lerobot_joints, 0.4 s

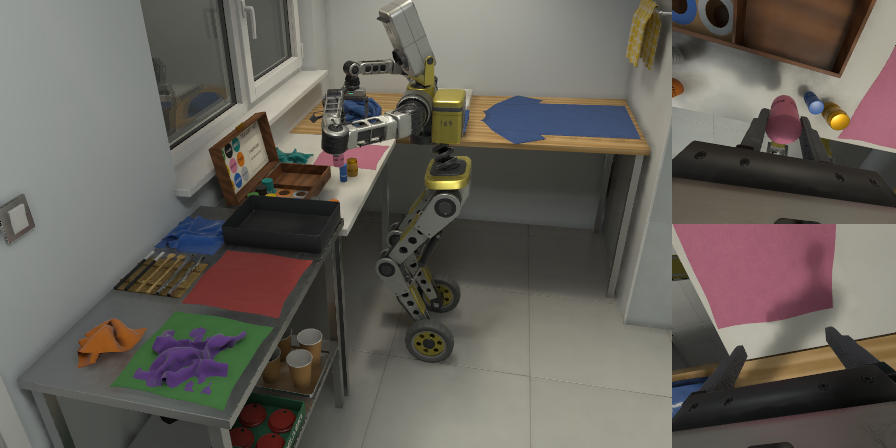R joints 96 72 -88 114 95 -96 -48, 386 -320 141, 0 0 -100, 100 0 0, 110. L joints 89 49 -76 128 97 -101 79, 331 160 154, 0 0 -100, 0 -100 0, 41. Torso joints 353. Base. Camera -242 2148 959, 25 -84 -48, -96 -26 -5
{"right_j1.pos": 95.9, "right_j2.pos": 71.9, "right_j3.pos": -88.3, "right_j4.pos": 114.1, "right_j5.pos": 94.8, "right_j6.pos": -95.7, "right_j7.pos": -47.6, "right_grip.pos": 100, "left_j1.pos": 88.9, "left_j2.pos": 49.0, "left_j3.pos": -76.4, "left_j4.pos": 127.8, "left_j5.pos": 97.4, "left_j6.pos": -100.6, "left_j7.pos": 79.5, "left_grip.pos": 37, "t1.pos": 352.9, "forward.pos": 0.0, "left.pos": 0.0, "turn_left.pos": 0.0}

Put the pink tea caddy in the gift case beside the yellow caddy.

{"right_j1.pos": 95.9, "right_j2.pos": 71.9, "right_j3.pos": -88.3, "right_j4.pos": 114.0, "right_j5.pos": 94.8, "right_j6.pos": -95.7, "right_j7.pos": -47.6, "right_grip.pos": 100, "left_j1.pos": 88.8, "left_j2.pos": 53.5, "left_j3.pos": -75.5, "left_j4.pos": 122.0, "left_j5.pos": 96.7, "left_j6.pos": -102.0, "left_j7.pos": 69.1, "left_grip.pos": 29, "t1.pos": 353.0, "forward.pos": -0.2, "left.pos": 0.0, "turn_left.pos": 0.0}
